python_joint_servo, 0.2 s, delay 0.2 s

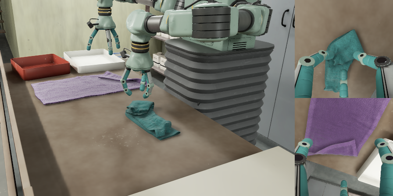R joints 110 60 -104 120 -114 107 -60, 412 -297 158, 0 0 -100, -9 -100 0, 142, tips 0 -83 146, 71 41 147, -71 41 146. L joints 95 31 -99 115 -116 94 -80, 429 94 83, -2 -7 -100, -71 -70 6, 50, tips 0 33 146, 29 -16 146, -28 -17 147. Torso joints 329. Base. Camera 848 959 440, -43 -82 -37, -89 46 2
right.servo_j([1.924, 1.051, -1.810, 2.096, -1.984, 1.864, -1.054])
right.gripper.move(0.142)
right.move_thumb(0.000, -0.083, 0.146)
right.move_index(0.071, 0.041, 0.147)
right.move_middle(-0.071, 0.041, 0.146)
left.servo_j([1.652, 0.545, -1.724, 2.007, -2.026, 1.646, -1.400])
left.gripper.move(0.050)
left.move_thumb(0.000, 0.033, 0.146)
left.move_index(0.029, -0.016, 0.146)
left.move_middle(-0.028, -0.017, 0.147)
torso.move(0.329)
base.move(0.000, 0.000, 0.000)

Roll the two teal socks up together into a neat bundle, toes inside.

right.move_thumb(0.000, -0.083, 0.147)
left.servo_j([1.750, 0.283, -1.862, 2.168, -2.287, 1.819, -1.063])
left.move_index(0.029, -0.017, 0.146)
left.move_middle(-0.029, -0.016, 0.146)
